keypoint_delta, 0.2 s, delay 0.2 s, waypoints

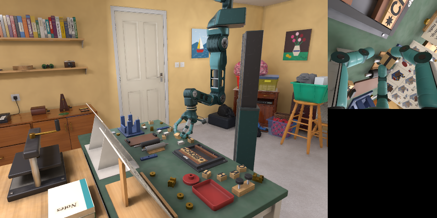R 86 442 1069, -47 77 -43, -68 -63 -37, 36, tips 0 -26 152, 23 13 153, -23 13 153. Base. Camera 526, -1 26 97, 100 3 0

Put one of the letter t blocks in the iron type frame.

R503493474520500492519537537t500500500i493496497m506496497 B500500500
